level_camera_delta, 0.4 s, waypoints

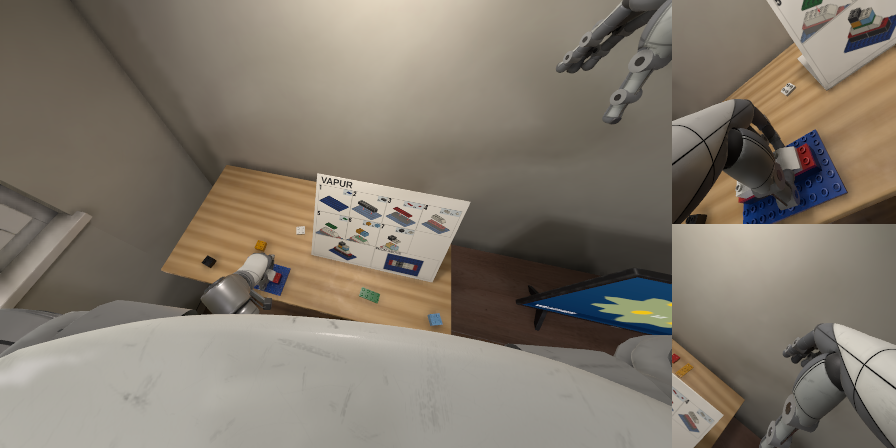R 360 191 328, 1 100 -1, 10 1 100, 104, tips 9 -10 133, 25 112 135, 7 113 135, -11 113 131. L -219 725 208, -3 100 1, -17 1 -99, 14, tips 16 -30 121, 18 -72 123, 7 -49 68, -11 -46 60. Base. Head 6 60. Camera 765, 0 88 48, 100 0 0

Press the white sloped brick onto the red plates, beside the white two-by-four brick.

R499500500500500500500 L500511500500500500487t500473489i506528485m500500501r500501501 B500500500
